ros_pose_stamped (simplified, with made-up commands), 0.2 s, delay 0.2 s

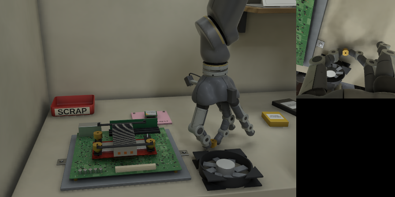R 442 11 29, -2 -4 -100, -43 -90 5, 16, tips 0 -21 175, 30 99 175, 0 18 177, -30 108 170. Base. Camera 202 707 398, 50 -80 -34, -85 -53 0
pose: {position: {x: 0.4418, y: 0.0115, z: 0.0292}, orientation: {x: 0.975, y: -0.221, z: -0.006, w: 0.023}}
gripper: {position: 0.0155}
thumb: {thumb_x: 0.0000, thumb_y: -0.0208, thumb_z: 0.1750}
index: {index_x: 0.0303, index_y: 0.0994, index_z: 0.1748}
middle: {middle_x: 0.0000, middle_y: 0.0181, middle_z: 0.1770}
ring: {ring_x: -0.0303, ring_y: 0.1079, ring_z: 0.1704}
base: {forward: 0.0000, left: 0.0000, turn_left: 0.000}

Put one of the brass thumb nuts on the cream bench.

pose: {position: {x: 0.4420, y: 0.0109, z: 0.0254}, orientation: {x: 0.975, y: -0.222, z: -0.005, w: 0.023}}
gripper: {position: 0.0005}
thumb: {thumb_x: 0.0000, thumb_y: -0.0082, thumb_z: 0.1702}
index: {index_x: 0.0303, index_y: 0.0992, index_z: 0.1750}
middle: {middle_x: 0.0000, middle_y: -0.0017, middle_z: 0.1691}
ring: {ring_x: -0.0303, ring_y: 0.1087, ring_z: 0.1698}
base: {forward: -0.0001, left: 0.0000, turn_left: 0.000}
